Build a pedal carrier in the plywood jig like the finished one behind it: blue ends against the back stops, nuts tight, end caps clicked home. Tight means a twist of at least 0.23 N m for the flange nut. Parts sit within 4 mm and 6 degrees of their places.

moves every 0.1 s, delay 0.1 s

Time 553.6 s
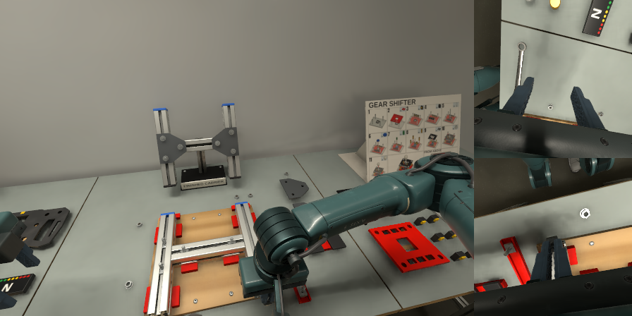C536 R513623293501600500402501481006e584562313 L400604292500600500482500598058e362548226

R500499505500501500500
R499499509
R499500508
hold
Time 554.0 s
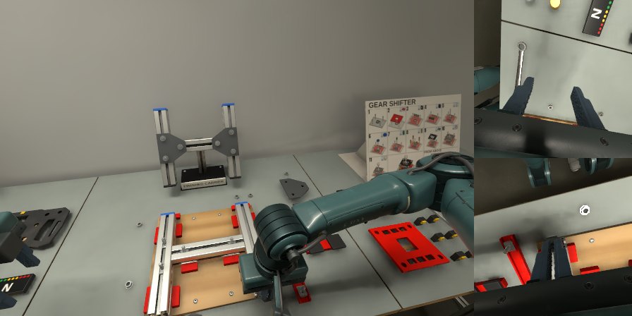C536 R513623295501600499402501482006e585561313 L400604292500600500482500598058e362548226

hold
hold
R498500509
R496500519
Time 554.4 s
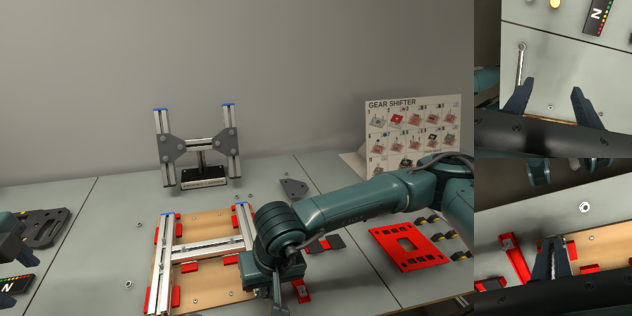C536 R512623296501600500402501482006e585561313 L400604292500600500482500598058e362548226

R494500529
R494500535
R493500539
R492500540
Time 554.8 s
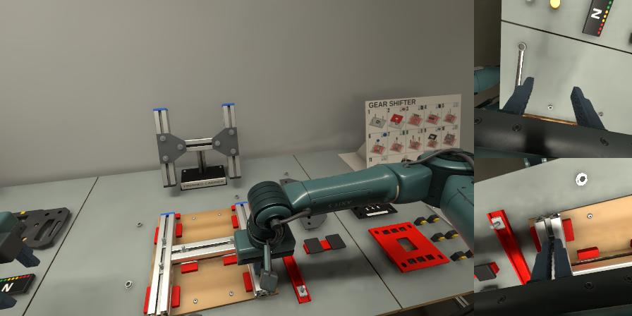C536 R510623309501600499402501482006e584560314 L400604292500600500482500598058e362548226

R492500541
R492500541
R493500538
R494500533
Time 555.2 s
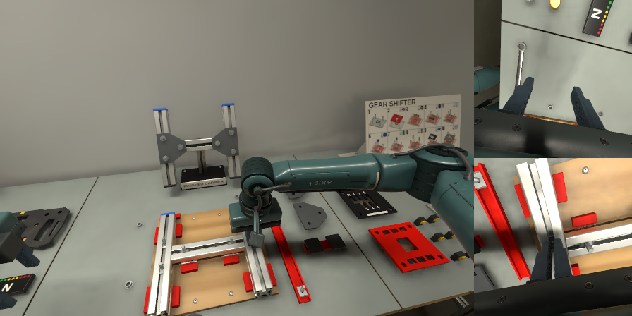C536 R507624326501600499402501482006e580559316 L400604292500600500482500598058e362548226

R496500524
R497500514
R499500506
hold
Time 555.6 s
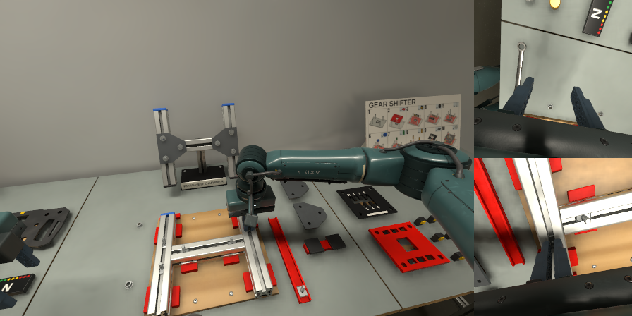C536 R505624334501600499402501482006e577558317 L400604292500600500482500598058e362548226

hold
hold
R500500500500500500516
hold
hold
